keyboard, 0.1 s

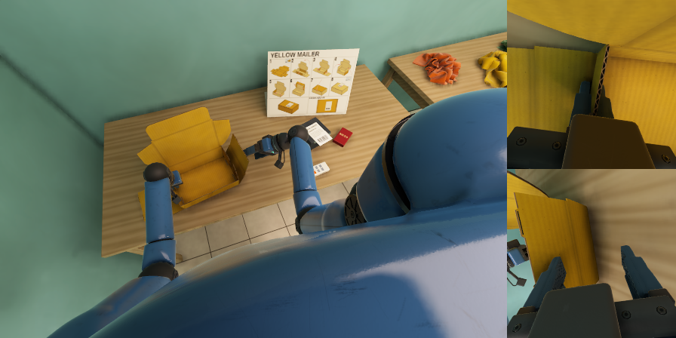R -10 743 472, -77 64 4, 62 72 32, 76. L -339 812 360, -11 96 25, 92 1 38, 7. Base. Camera 831, 0 88 48, 100 0 0

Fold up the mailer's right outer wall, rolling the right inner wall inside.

R> a2 s1 L> x7
